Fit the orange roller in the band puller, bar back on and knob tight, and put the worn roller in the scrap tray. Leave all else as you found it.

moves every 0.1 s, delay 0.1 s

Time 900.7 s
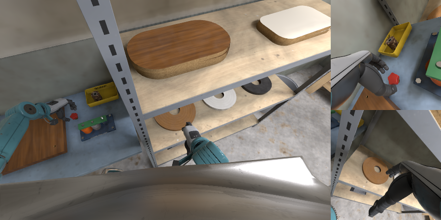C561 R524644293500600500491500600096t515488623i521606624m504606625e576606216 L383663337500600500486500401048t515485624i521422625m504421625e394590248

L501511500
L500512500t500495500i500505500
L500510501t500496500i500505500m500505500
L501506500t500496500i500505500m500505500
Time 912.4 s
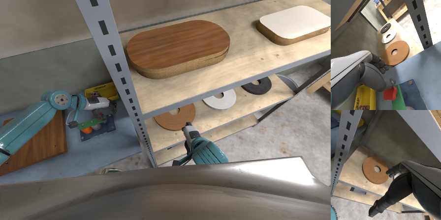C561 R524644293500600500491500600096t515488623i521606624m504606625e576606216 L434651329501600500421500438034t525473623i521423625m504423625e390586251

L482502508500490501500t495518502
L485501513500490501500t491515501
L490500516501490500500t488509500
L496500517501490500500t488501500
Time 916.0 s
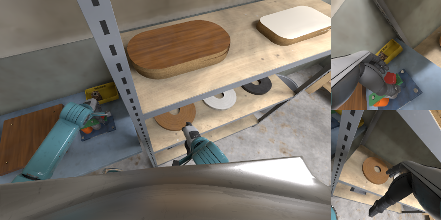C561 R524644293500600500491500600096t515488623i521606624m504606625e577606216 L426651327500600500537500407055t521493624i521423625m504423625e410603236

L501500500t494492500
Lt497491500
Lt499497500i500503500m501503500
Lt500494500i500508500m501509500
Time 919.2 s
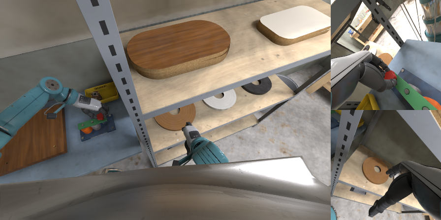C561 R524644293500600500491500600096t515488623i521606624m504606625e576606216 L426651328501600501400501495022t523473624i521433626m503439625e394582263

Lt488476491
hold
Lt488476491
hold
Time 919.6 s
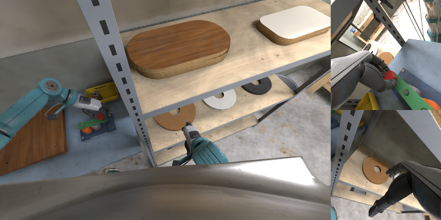C561 R524644293500600500491500600096t515488623i521606624m504606625e577606216 L426651328501600501401501489022t521473624i522433626m503438625e393582261

Lt494488497i499511497m501504498
Lt501500500i500500501m500500501
Lt500501500i500499500m500499500
Lt499502500i500499500m500498500
Lt499502500i500499499m500497499
L500500500500501500500t499502500i500498500m500497500
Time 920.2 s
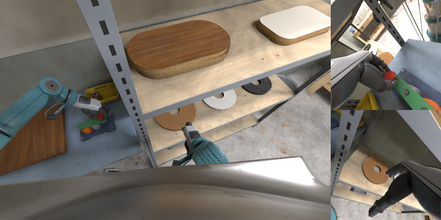C561 R524644293500600500491500600096t515488623i521606624m504606625e577606216 L426651328500600501401501489028t522476624i522431626m503436625e393582262

L500494500t497508500i500492499m501488500
L500484500t495512500i499488499m501484499
L498472497500499500500t495514500i499487499m501481499
L496463490500497500500t496509500m501489500
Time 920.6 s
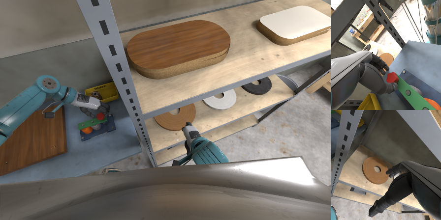C561 R524644293500600500491500600096t515488623i521606624m504606625e577606216 L426644327500600501401500490051t518486624i521420625m504420625e390579260

L492465478500492500500
L486475464499486500500
L482484453499483499500
L482488449499482499500e467455447
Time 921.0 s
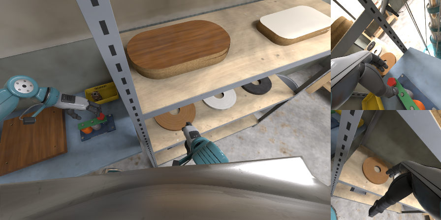C561 R524644293500600500491500600096t515488623i521606624m504606625e577606216 L421633313500600501404500472060t516491624i521416625m504415625e376569243

L483490451499482499500
L484490454499483499500
L487491461499486499500
L490494473500490499500
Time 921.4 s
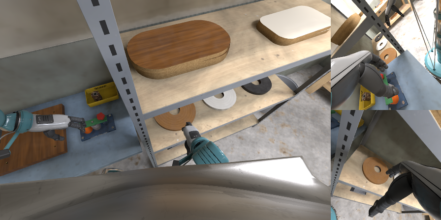C561 R524644293500600500491500600096t515488623i521606624m504606625e577606216 L414628293500600500414500449061t516491624i521416625m504415625e367543228

L493497485500494500500
L497499494
hold
hold
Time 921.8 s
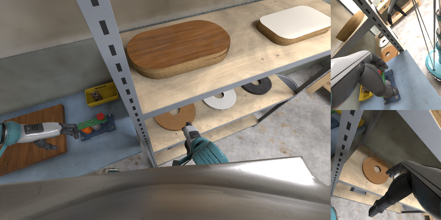C561 R524644293500600500491500600096t515488623i521606624m504606625e577606216 L412627289500600500417500444061t516491624i521416625m504415625e367535228

hold
hold
hold
hold
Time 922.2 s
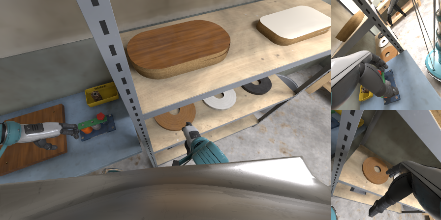C561 R524644293500600500491500600096t515488623i521606624m504606625e577606216 L412627289500600500417500444061t516491624i521416625m504415625e367535228

hold
hold
hold
hold
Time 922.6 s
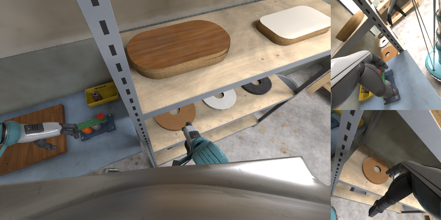C561 R524644293500600500491500600096t515488623i521606624m504606625e577606216 L412627289500600500417500444061t516491624i521416625m504415625e367535228

done
